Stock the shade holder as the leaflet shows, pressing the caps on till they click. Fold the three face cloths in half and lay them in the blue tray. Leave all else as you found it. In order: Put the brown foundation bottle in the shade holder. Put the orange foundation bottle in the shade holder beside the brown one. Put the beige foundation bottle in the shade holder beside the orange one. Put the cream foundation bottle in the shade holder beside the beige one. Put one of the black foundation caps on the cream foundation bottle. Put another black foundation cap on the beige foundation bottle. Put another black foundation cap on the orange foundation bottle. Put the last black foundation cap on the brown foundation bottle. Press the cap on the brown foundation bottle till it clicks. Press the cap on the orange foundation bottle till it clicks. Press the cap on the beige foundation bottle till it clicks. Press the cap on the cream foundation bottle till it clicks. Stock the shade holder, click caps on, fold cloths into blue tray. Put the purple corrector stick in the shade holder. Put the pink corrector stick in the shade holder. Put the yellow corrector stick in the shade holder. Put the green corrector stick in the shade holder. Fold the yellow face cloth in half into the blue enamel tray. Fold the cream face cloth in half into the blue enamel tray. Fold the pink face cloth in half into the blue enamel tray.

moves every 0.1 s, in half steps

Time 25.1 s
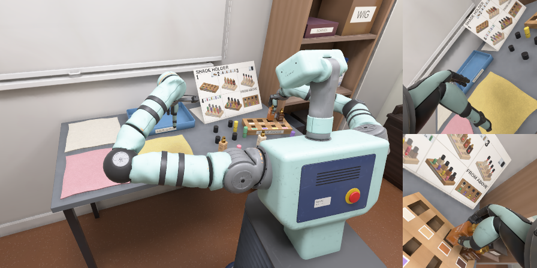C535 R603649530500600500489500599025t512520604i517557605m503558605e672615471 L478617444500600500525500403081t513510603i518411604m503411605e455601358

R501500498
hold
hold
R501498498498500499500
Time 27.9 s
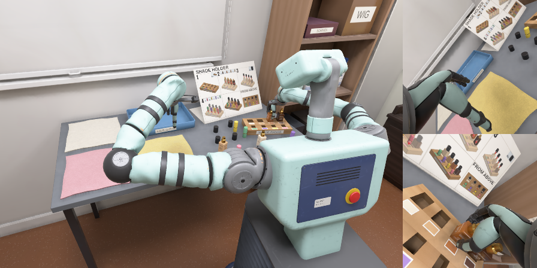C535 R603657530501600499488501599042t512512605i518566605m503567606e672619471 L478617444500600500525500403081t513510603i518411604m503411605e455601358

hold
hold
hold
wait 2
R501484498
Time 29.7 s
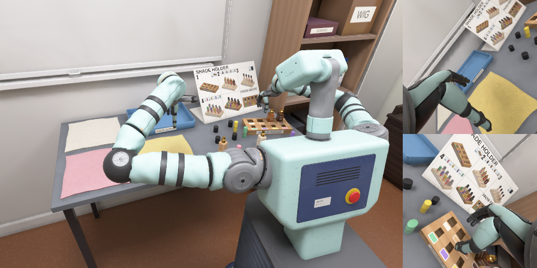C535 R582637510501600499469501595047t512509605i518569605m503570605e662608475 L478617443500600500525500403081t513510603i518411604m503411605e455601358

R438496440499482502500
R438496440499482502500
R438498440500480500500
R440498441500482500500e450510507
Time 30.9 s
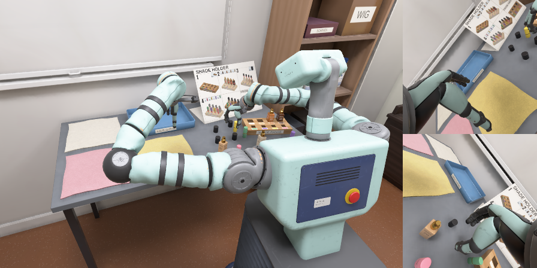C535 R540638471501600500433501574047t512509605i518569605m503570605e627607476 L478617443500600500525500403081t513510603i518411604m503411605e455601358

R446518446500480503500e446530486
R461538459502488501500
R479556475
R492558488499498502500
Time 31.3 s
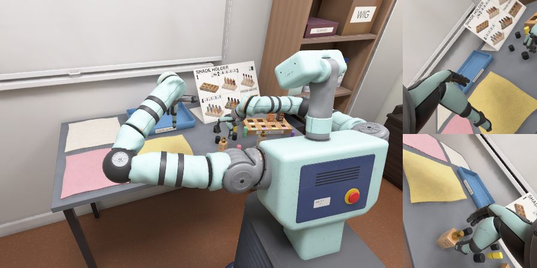C535 R532648463501600500427501569047t512509605i518569605m503570605e619614473 L478617443500600500525500403081t513510603i518411604m503411605e455601358

R501554496
R503544500
R503536500
R503526497
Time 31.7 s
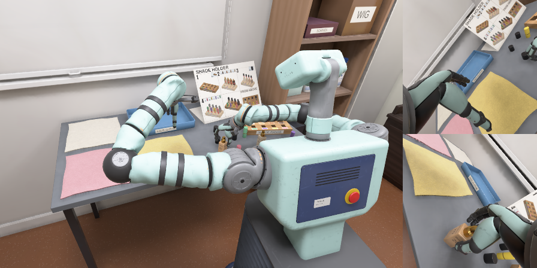C535 R532658463501600500427501568047t512509605i518569605m503570605e619622472 L478617443500600500525500403081t513510603i518411604m503411605e455601358

R503518497
R501508498
hold
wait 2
R504496498t501506500i500495500m500495500
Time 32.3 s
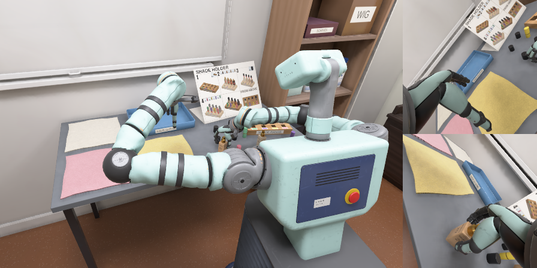C535 R532660463500600500427501568047t512509605i518569605m503570605e620624472 L478617443500600500525500403081t513510603i518411604m503411605e455601358

R505496497
Rt500506500i500495500m500495500
R504498498t500504500i500495500m500495500
Rt500504500i500495500m500495500
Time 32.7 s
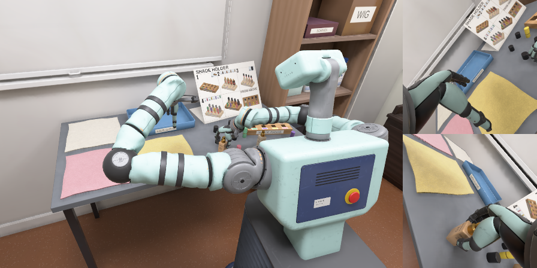C535 R532660463500600500427501568033t513516605i518562605m503563606e620624472 L478617443500600500525500403081t513510603i518411604m503411605e455601358

Rt500504500i500495500m500494500
Rt500504500i500495500m500494500
Rt500504500i500495500m500494500
R501494498t500503499i500498499m500499499
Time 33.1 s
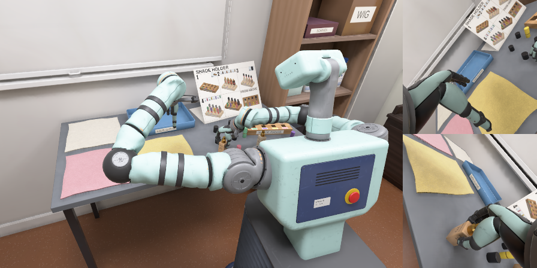C535 R532660463500600500427501568027t513518605i518558606m503558606e620624472 L478617443500600500525500403081t513510603i518411604m503411605e455601358

R501486498t501510498i500495499m500498499
R503474500t501516496i500492498m500496498
R503462500t501517496i500490498m500495498
R503452497t501517496i499489497m500493498
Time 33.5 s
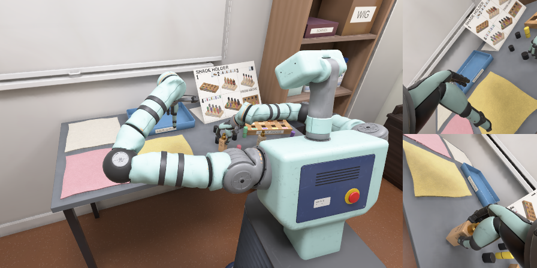C535 R532655463500600499427501568025t513520604i518558605m503558605e620621473 L478617444500600500525500403081t513510603i518411604m503411605e455601358

R503444497
R503440500
R507434504i500489497
R514432509500502500500
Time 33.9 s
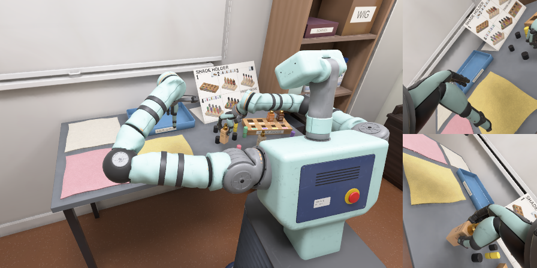C535 R533641464500600500427501568024t513520605i517557605m503558606e619612474 L478617443500600500525500403081t513510603i518411604m503411605e455601358

R529450527500510500500
R544474545500516500500
R550490553500518500500e543504510
R553496555500518500500
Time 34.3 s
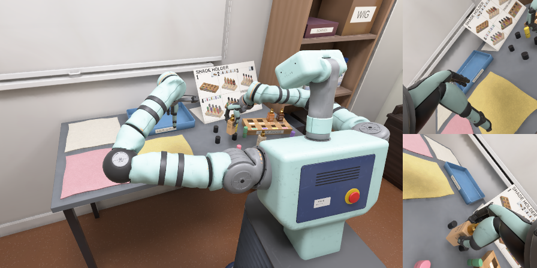C535 R541636473500600499434501575024t513520605i518557605m503558606e627608476 L478617443500600500525500403081t513510603i518411604m503411605e455601358

R553500555500518500500
R551500554501518498500
R551498554501518498500
R553498555500518500500
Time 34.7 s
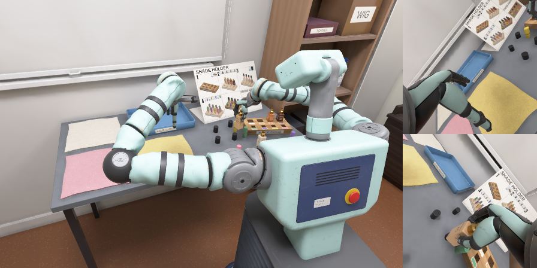C535 R553637487500600499447501585024t513520605i518557605m503558606e637608477 L478617443500600500525500403081t513510603i518411604m503411605e455601358

R554498554500518500500
R553498552500518500500
R551498554502518501500
R551498554503518500500
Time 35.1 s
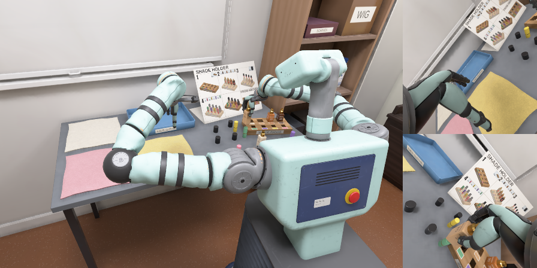C535 R564637500499600499459500591024t513520605i518557605m503558606e647608478 L478617444500600500525500403081t513510603i518411604m503411605e455601358

R551500554501518498500
R553498555500518500500
R553498555500520500500
R553498552500518500500
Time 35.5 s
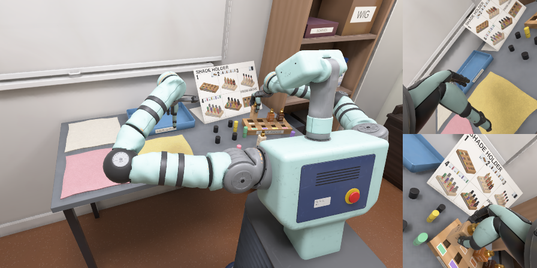C535 R574638511500600499471501596024t513520605i518557605m503558606e654608477 L478617444500600500525500403081t513510603i518411604m503411605e455601358

R553498552500518500500
R551498554501518498500
R547502550501518498500
R544510545502518501500
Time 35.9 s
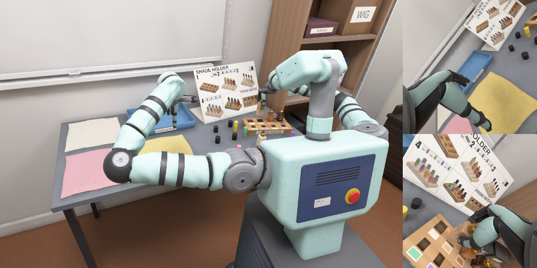C535 R586639524500600499486501599024t513520605i518557605m503558606e659609476 L478617444500600500525500403081t513510603i518411604m503411605e455601358

R532522530502512501500
R520532517
R510534506
R503530500
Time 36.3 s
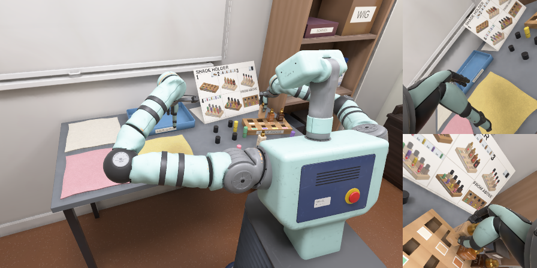C535 R590647528500600499490501599024t513520605i518557605m503558606e661612475 L478617444500600500525500403081t513510603i518411604m503411605e455601358

R501522498
R501514498
R503506497
hold
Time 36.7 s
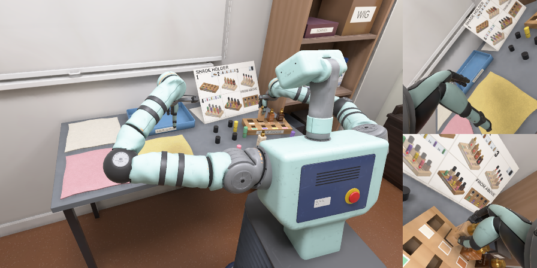C535 R590650528500600500489500599024t513520605i518557605m503558606e661615475 L478617444500600500525500403081t513510603i518411604m503411605e455601358

hold
hold
R500500500498502499500
R500502500
R501502498
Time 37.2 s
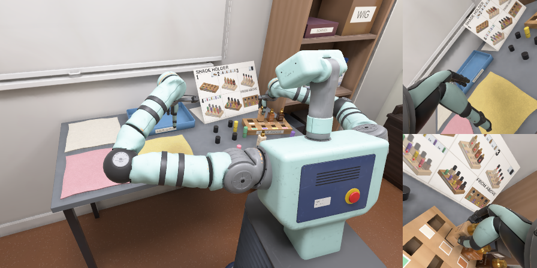C535 R589651528500600499490501600024t513520605i518557605m503558606e660615475 L478617444500600500525500403081t513510603i518411604m503411605e455601358

R503502500
R503504500
R503506497
R503508497
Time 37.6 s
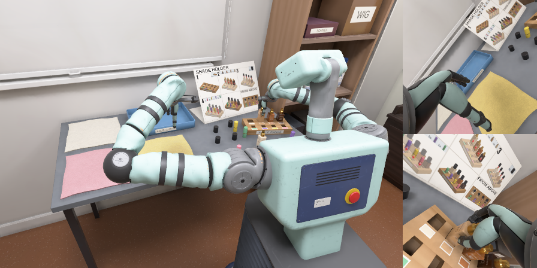C535 R589652528500600499490501600024t513520605i518557605m503558606e660616475 L478617444500600500525500403081t513510603i518411604m503411605e455601358

R501510498
R501512498
R503512497
R503510497
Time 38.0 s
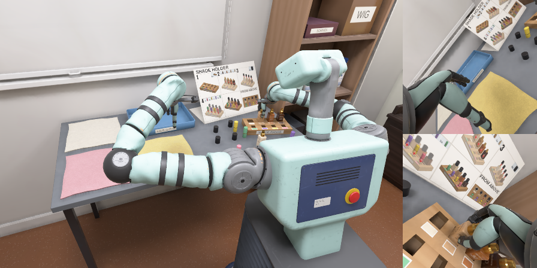C535 R589655528500600499490501600024t513520605i518557605m503558606e661618475 L478617444500600500525500403081t513510603i518411604m503411605e455601358

R501508498
R501504498
hold
hold
R501498498t500508498i500494499m501497499
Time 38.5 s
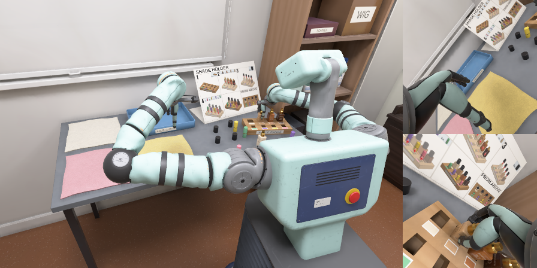C535 R589657528500600499490501600024t513520605i518557605m503558606e660619475 L478617443500600500525500403081t513510603i518411604m503411605e455601358

Rt500499500i500499500m500499500
Ri500501500m500501500
Rt500499500i500502500m500502500
Rt500499500i500503500m500503500
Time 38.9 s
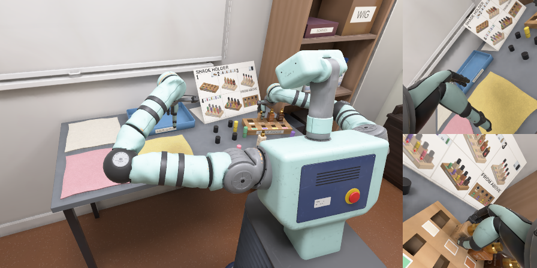C535 R589658528500600499490501600029t513518605i518559606m503559606e660619475 L478617443500600500525500403081t513510603i518411604m503411605e455601358

Rt500498500i500503500m500503500
Rt500492500i500508500m500508500
Rt500492500i500509500m500509500
hold
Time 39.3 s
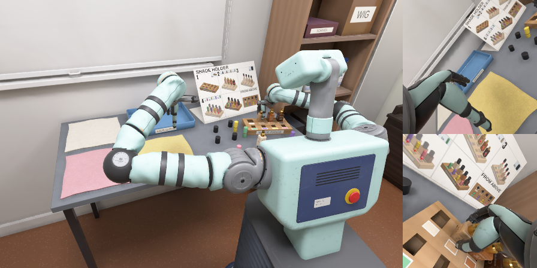C535 R589658528500600499490501600044t512511605i518568606m503568606e660619475 L478617443500600500525500403081t513510603i518411604m503411605e455601358

hold
hold
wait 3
R503484497
R503468497
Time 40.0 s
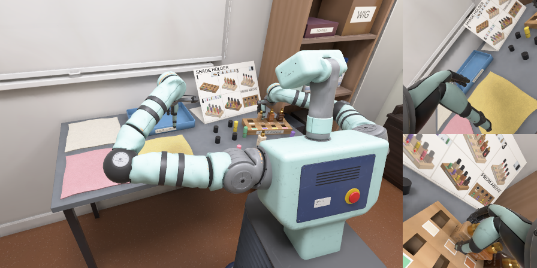C535 R589656528500600499490501600047t512509605i518570606m503570606e660618475 L478617444500600500525500403081t513510603i518411604m503411605e455601358

R503456500
R503448500
R501438496
R500434487
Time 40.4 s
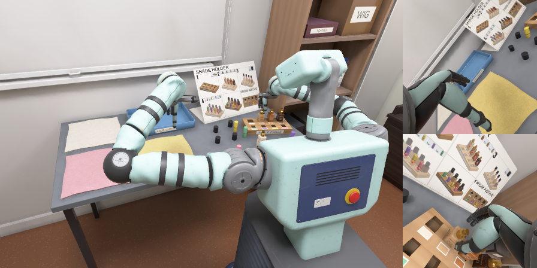C535 R589646528500600499490501600047t512509605i518570606m503570606e660613476 L478617444500600500525500403081t513510603i518411604m503411605e455601358

R497444463500496500500
R490460437500490500500
R488478422500488500500
R486492415500488500500
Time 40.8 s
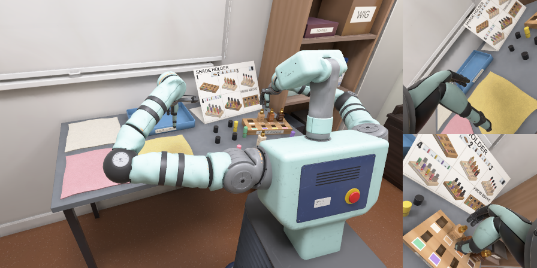C535 R587637516500600500484500599047t512509605i518570606m503570606e663607475 L478617443500600500525500403081t513510603i518411604m503411605e455601358

R484498413499488502500
R484498411497488500500
R484498411498486499500e494496500
R484498411500486500500
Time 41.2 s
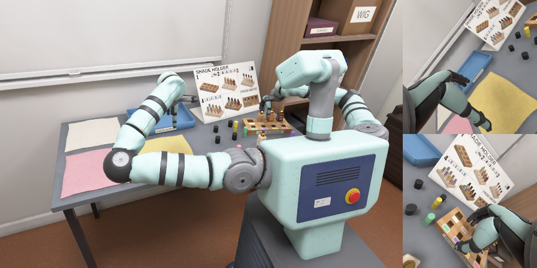C535 R584637497500600500475500597047t512509605i518570606m503570606e664605475 L478617444500600500525500403081t513510603i518411604m503411605e455601358

R485504412499486502500
R486516417497486500500
R489538438
R494556461498496499500
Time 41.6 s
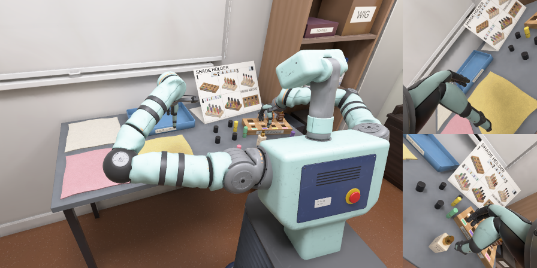C535 R580642481500600500467500594047t512509605i518570606m503570606e661605475 L478617443500600500525500403081t513510603i518411604m503411605e455601358

R498560480
R502556491
R503548497
R503540497e501544496
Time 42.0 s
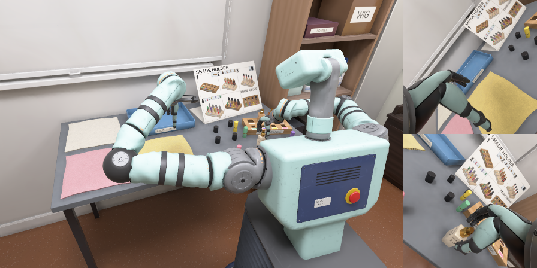C535 R580654478500600500466500594047t512509605i518570606m503570606e661613475 L478617444500600500525500403081t513510603i518411604m503411605e455601358

R501528498
R501518498
R501508498
hold
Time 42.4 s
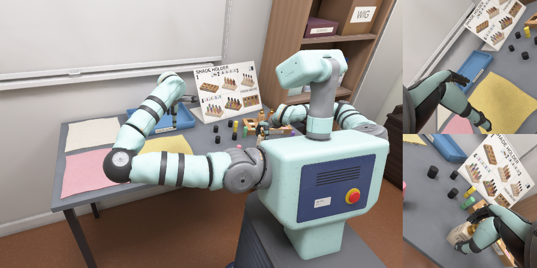C535 R580660478500600500466501594047t512509605i518570606m503570606e661618475 L478617443500600500525500403081t513510603i518411604m503411605e455601358

hold
hold
Rt500506500i500496500m500494500
hold
Ri500495500m500494500
